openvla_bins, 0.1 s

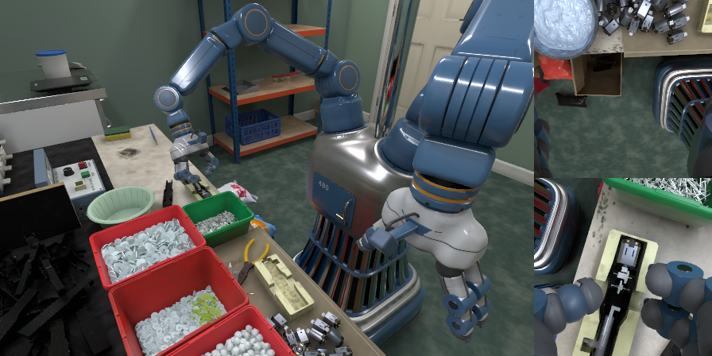R -184 -6 853, 36 93 11, -68 34 -64, 27, tips 0 -25 108, 15 24 109, -15 25 110. L 181 118 382, 1 85 52, -55 -43 71, 115, tips 0 72 116, 15 -71 117, -15 -71 117. Camera 510, -1 -85 -52

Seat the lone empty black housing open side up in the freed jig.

128 126 127 128 128 128 60 128 128 128 128 128 128 128 128 128 128 128 128 128 128 128 255 128 128 128 128 128 128 128 128 128
